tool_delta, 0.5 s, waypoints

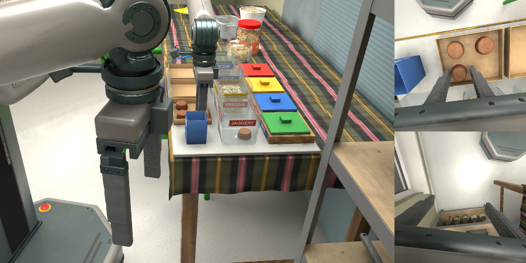R -67 362 400, 0 100 0, 17 0 99, 128. L 33 572 1039, 0 100 0, -10 0 99, 49. Base. Camera 607, 2 52 85, 100 -4 0

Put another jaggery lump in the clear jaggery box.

R500500500500500500500 L500500500500499500493 B500500500
